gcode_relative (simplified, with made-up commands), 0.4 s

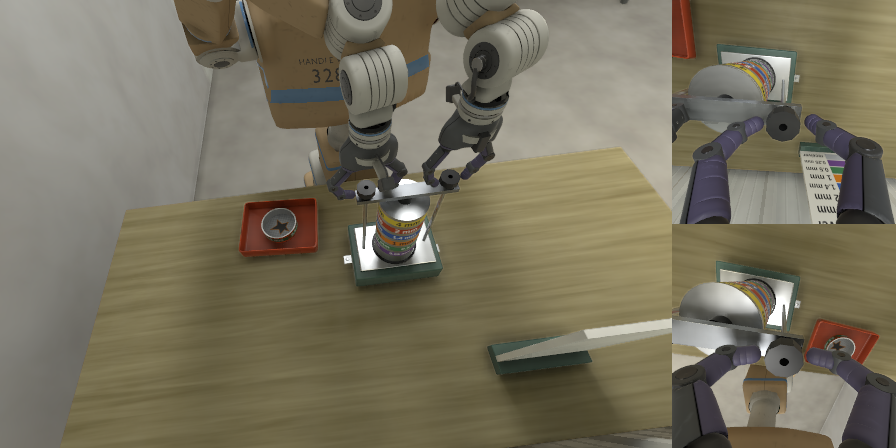R 408 -74 305, 0 0 -100, -3 -100 0, 43, tips 0 -30 130, 0 29 130. L 430 81 322, 0 0 -100, 3 100 0, 43, tips 0 30 145, 0 -29 146. Base. Camera 720 -190 774, -49 8 -87, 27 96 -6

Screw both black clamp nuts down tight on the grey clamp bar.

T1 G91 G1 X-0.6 Y0.1 Z-0.8 A0.3 B0.0 C49.0 S27.7
T1 M100 (thumb) 0.0 6.9 0.0
T1 M100 (index) 0.0 -10.8 0.1
T2 G91 G1 X0.4 Y-0.1 Z-0.3 A0.1 B0.0 C48.9 S37.0
T2 M100 (thumb) 0.0 -1.1 0.0
T2 M100 (index) 0.0 2.4 0.1
